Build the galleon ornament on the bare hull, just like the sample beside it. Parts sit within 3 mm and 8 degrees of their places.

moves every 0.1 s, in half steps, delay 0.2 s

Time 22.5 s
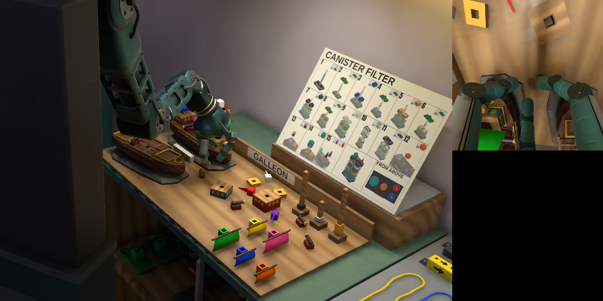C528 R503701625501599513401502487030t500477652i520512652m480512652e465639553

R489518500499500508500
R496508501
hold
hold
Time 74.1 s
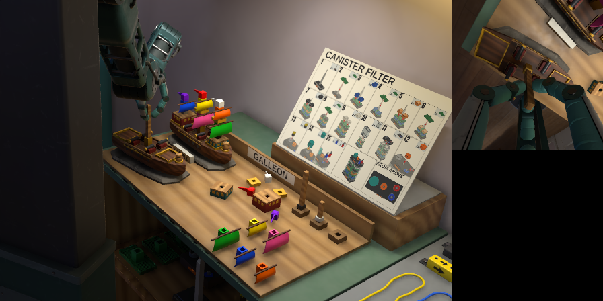C528 R459677640502600499575498434015t500486652i515509652m486508652e460622563

R552436465500522500500t500485500i513507500m487507500
R580482445500532500500i507504500m492505500
R595532434499538502500
R597560434499540502500t500498500i501501500
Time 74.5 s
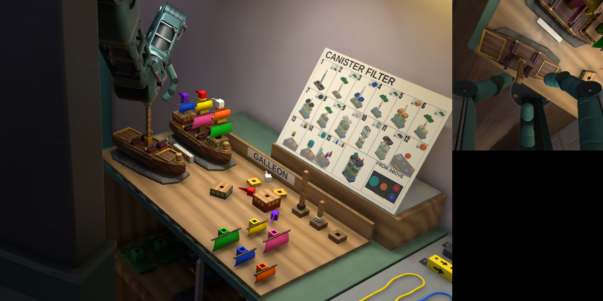C528 R464663637502600499569498428057t500464653i532518653m469518653e462623562

R593574439500538500500
R590578442501538498500
R588578442501538498500
R589578440502538501500
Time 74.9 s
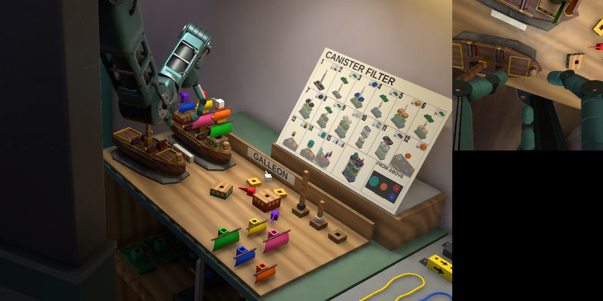C528 R483673623500600499548499412065t500459652i535520652m465520652e467630549

R591576440502536501500
R588576442500536500500
R569570454501528498500
R540564471501516498500
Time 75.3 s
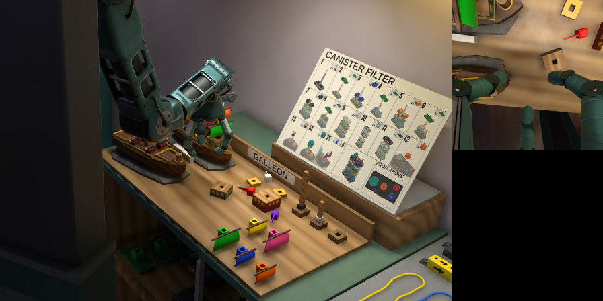C528 R501689611499600500523500403065t500459652i535520652m465520652e470633539

R517546489501506498500
R505522498
hold
hold
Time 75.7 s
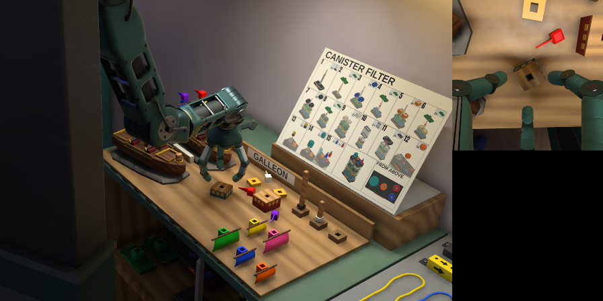C528 R511702605499600500509500400065t500459652i535520652m465520652e472633536

hold
R497520501498500499500
R496540501
R496550501
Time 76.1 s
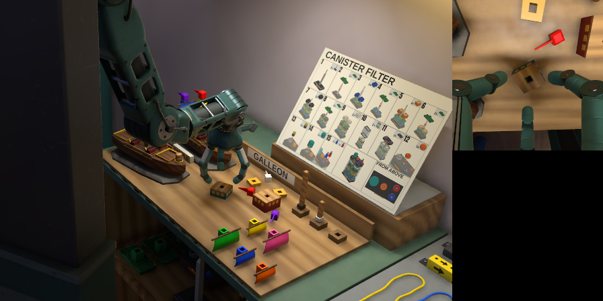C528 R512703605500600500509500400065t500459652i535520652m465520652e472633537

R497544501
R500526500
hold
hold
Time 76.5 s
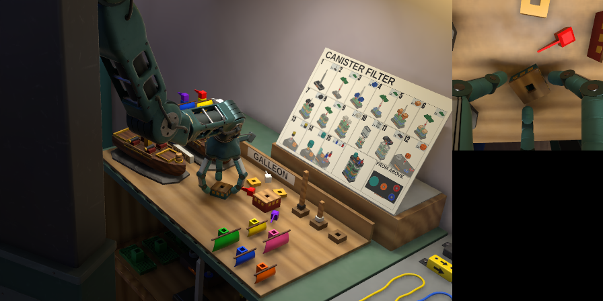C528 R511712605500600499509499400065t500459652i535520652m465520652e474632539

R500500500
hold
hold
Rt500502500i498499500m502499500
Rt500505500i496498500m504497500
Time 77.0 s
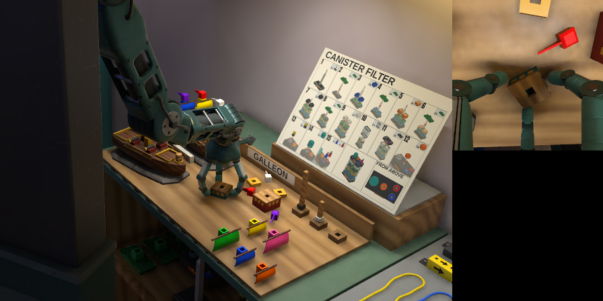C528 R511713605500600500509500400065t500459652i535520652m465520652e474632539

hold
Rt500505500i496498500m504497500
Rt500505500i496498500m504498500
Rt500505500i496498500m504498500
Rt500505500i496498500m504498500
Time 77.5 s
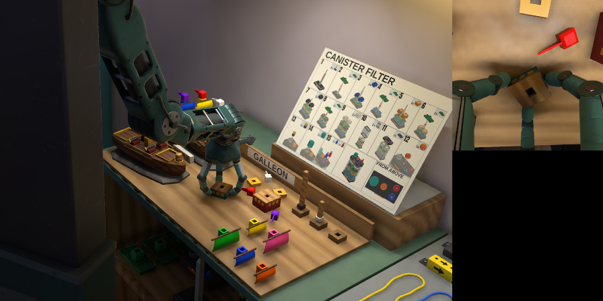C528 R511713605500600500509500400056t500464652i532518652m469518652e474632539

Rt500501499i498499499m502499499
Rt500504499i494496498m507496498
Rt500508497i490494496m511494496
R500496500t500509497i489494496m512493496
R500478500m511494496
R495456502500496500500
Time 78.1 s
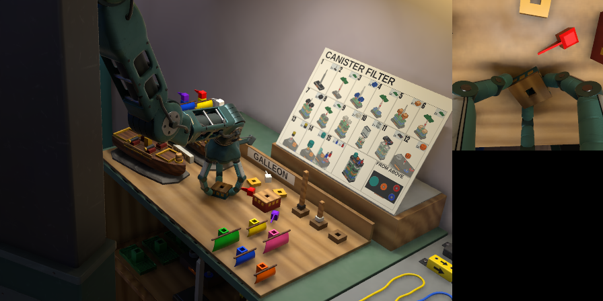C528 R511713605500600500509500400049t500468652i529517652m472516652e474632539

R476436513500478500500
R455426527500456500500
R437424535500438500500
R429426541500428500500
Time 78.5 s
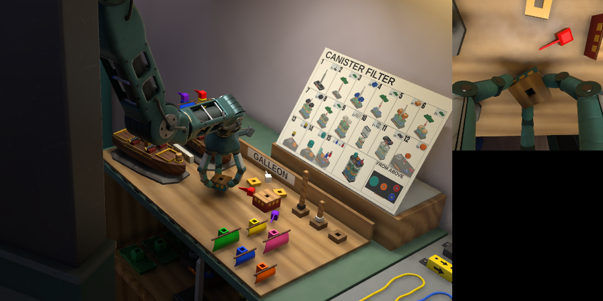C528 R509705606500600500515500401048t500468652i528516652m472516652e472633537

R426434542499424502500
R425442544499422502500
R426464542499422502500
R426486542499424502500
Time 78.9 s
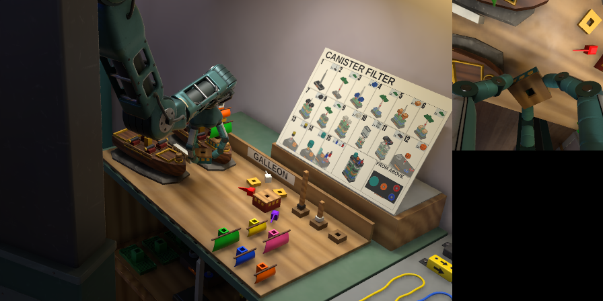C528 R496690613501600500558500419048t500468652i528516652m472516652e471632542

R427508540499428502500
R432522538499434502500
R454534524500454500500
R476538513500476500500
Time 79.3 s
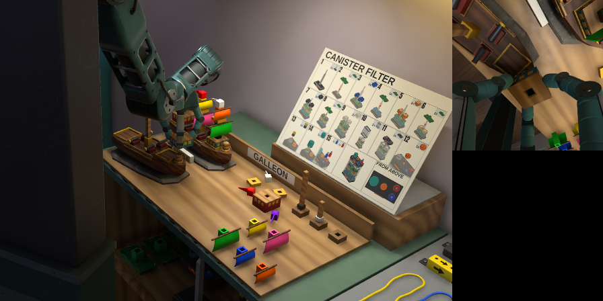C528 R480686622501600500592499460048t500468652i528516652m472516652e470626554

R492526504
R500510500502498501500
hold
hold
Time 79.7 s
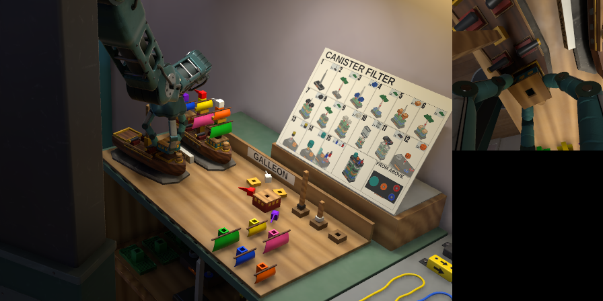C528 R474693625501600500598499481048t500468652i528516652m472516652e469622561

R500512500499500502500
R502524501499502504500
R502526501
R502520501
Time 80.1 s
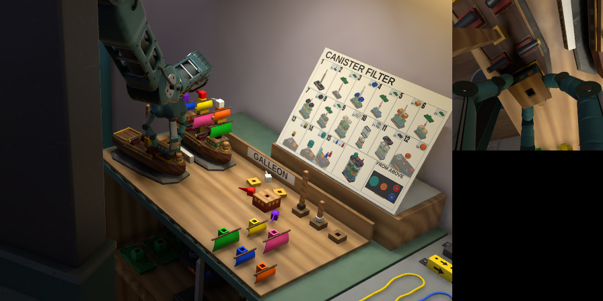C528 R474694625500600500598500482048t500468652i528516652m472516652e470622561

hold
R500502500
hold
hold
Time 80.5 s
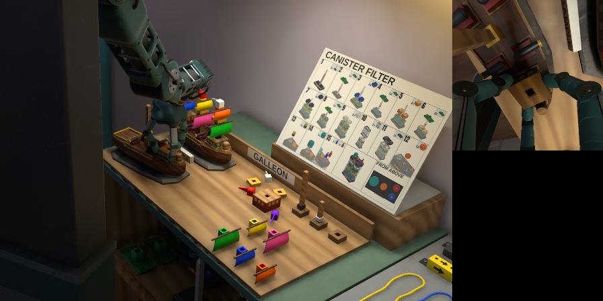C528 R474698625499600500598501481048t500468652i528516652m472516652e471620563

Rt500504499i495497499m505497499
R500502500t500499500i499500500m501500500
Ri501500500m499500500
Rt500499500i501501500m498501500
Rt500498500i502501500m498501500
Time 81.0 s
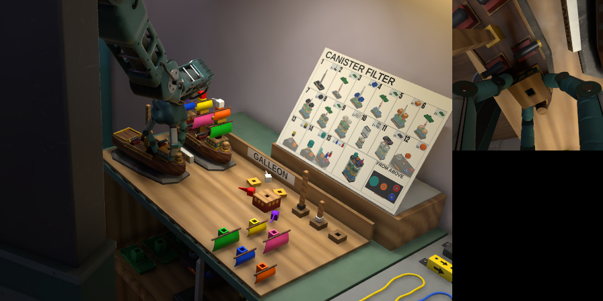C528 R474698625499600500598501481050t500467652i529517652m472516652e471620563

hold
Rm498501501
Rm497502501
R500488500
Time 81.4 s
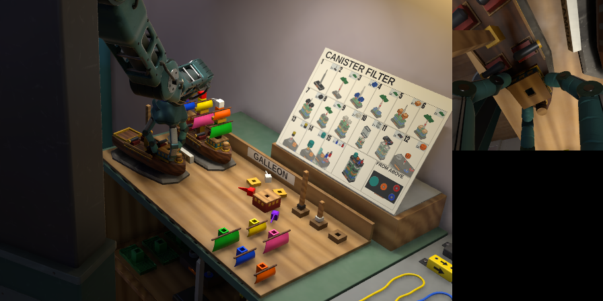C528 R474698625499600500598501481054t500464652i531518652m471517651e471620563

R500464500
R513448486500504500500t500499500
R539452456500510500500i501500500
R564468427500518500500t500499500
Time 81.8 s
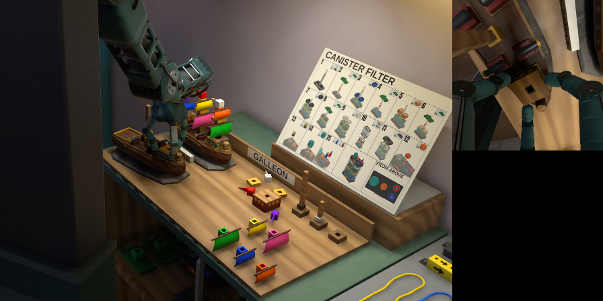C528 R474695625499600500598501481056t500464652i531518652m468518652e470621562

R580488409500522500500
R589504402498526499500
R589510402498526499500
R589512404498526499500
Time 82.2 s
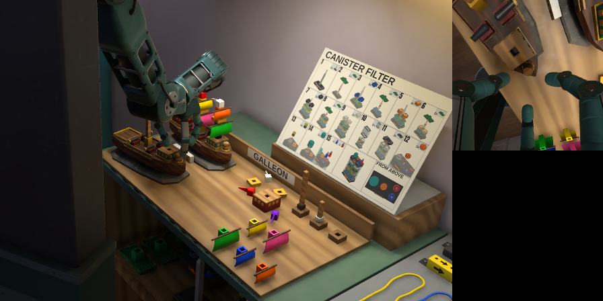C528 R485688613499600501596501471057t500463652i532518652m468518652e472628549

R587512403498524499500
R587512403498524499500
R587510401498524499500
R589510404499526497500
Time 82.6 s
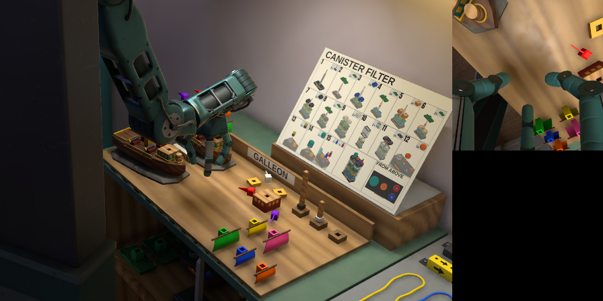C528 R503690593499600500589501454057t500463652i532518652m468518652e475633536

R589510404499526497500
R589512404498524499500
R589510404498524499500
R586512405498524499500
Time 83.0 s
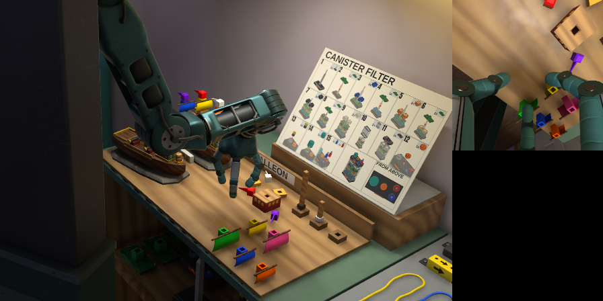C528 R521692573499600500579501439057t500463652i532518652m468518652e479633528

R583512406499524497500
R567520424499520497500
R542532453499512497500
R517534481
